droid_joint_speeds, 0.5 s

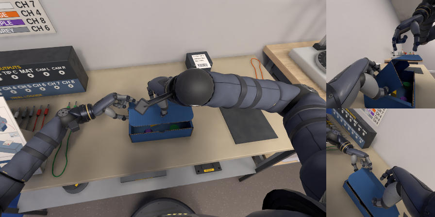R joints 62 34 -67 135 37 -94 67, 431 -38 212, 8 7 -99, 94 33 10, 38, tips 15 10 124, 15 83 125, 6 43 74, -10 40 66, -21 39 59. L joints 24 38 -39 90 130 -44 -56, 496 57 114, -11 -82 -56, -59 51 -63, 31, tips 15 -16 124, 15 -80 125, 6 -44 73, -10 -41 65, -21 -39 58. Torso joints 755. Camera 123 -9 616, 58 -9 -81, -15 -99 0

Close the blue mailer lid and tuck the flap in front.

[-0.01, -0.02, 0.00, -0.05, 0.06, -0.02, -0.02, 0.70, 0.000, 0.016, -0.001, 0.001, -0.018, -0.001, 0.000, 0.000, 0.000, 0.000, 0.000, 0.000, 0.000, 0.000, 0.000, 0.00, 0.00, 0.00, 0.00, 0.00, 0.00, 0.00, 0.69, 0.000, 0.003, 0.000, 0.000, -0.004, 0.000, 0.000, 0.000, 0.000, 0.000, 0.000, 0.000, 0.000, 0.000, 0.000, 0.000]
